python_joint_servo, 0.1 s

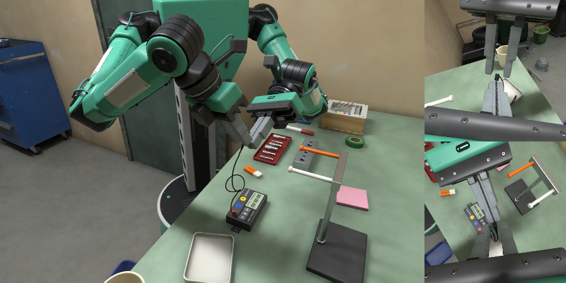R joints 68 24 -40 78 -100 99 -67, 707 -119 259, 5 52 -85, 93 28 23, 18. L joints 49 10 -40 94 49 -59 152, 702 -88 238, 50 -75 -43, -86 -38 -35, 1. Torso joints 642. Camera 1112 -306 512, -82 26 -51, 32 95 -3
right.servo_j([1.184, 0.414, -0.703, 1.362, -1.743, 1.724, -1.161])
right.gripper.move(0.018)
left.servo_j([0.864, 0.169, -0.697, 1.641, 0.862, -1.030, 2.651])
left.gripper.move(0.001)
torso.move(0.642)

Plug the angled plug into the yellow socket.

right.servo_j([1.179, 0.412, -0.707, 1.364, -1.747, 1.717, -1.162])
left.gripper.move(0.000)
